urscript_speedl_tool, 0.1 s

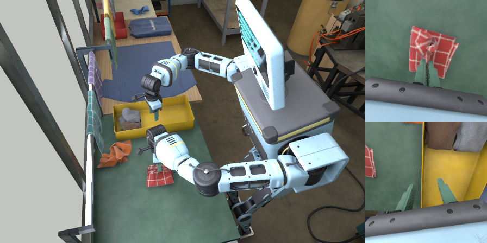R -135 931 871, -1 100 -1, -48 0 88, 50. L -94 1016 605, 2 98 -20, -9 20 98, 5. Base. Camera 1086, 1 75 66, 100 -2 0

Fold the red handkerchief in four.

speedl(in_tool([0.000, 0.000, 0.000, 0.00, 0.00, 0.00]), a=5) # right
rq_move(140) # right
speedl(in_tool([0.000, 0.089, 0.043, 0.15, -0.01, -0.04]), a=5) # left
rq_move(240) # left
set_base([0.000, 0.000, 0.00])
